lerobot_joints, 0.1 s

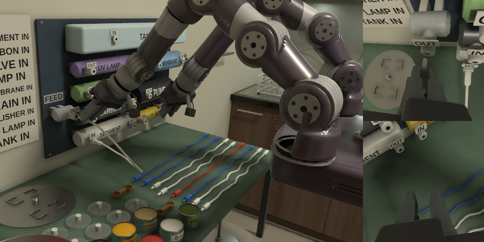R joints -32 36 16 93 104 -34 -60, 551 -21 1046, 59 -26 -76, -38 -92 2, 21. L joints -2 48 -6 98 79 -16 -91, 656 233 1070, 65 26 -72, 0 -94 -34, 11. Torso joints 798. Base. Camera -69 917 1398, 49 -81 -32, -85 -53 6
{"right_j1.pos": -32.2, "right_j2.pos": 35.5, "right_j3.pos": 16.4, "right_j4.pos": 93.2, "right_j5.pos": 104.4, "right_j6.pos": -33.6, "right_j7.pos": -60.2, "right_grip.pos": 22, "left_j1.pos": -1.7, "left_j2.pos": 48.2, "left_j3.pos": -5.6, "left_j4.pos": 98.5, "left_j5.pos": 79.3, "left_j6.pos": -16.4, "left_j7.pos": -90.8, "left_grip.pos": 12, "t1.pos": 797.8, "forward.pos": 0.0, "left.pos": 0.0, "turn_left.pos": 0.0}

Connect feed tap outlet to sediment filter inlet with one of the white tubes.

{"right_j1.pos": -32.2, "right_j2.pos": 35.6, "right_j3.pos": 16.4, "right_j4.pos": 93.2, "right_j5.pos": 104.5, "right_j6.pos": -33.6, "right_j7.pos": -60.3, "right_grip.pos": 22, "left_j1.pos": -1.7, "left_j2.pos": 50.1, "left_j3.pos": -6.9, "left_j4.pos": 96.4, "left_j5.pos": 84.0, "left_j6.pos": -16.1, "left_j7.pos": -95.7, "left_grip.pos": 0, "t1.pos": 797.7, "forward.pos": 0.0, "left.pos": 0.0, "turn_left.pos": 0.0}
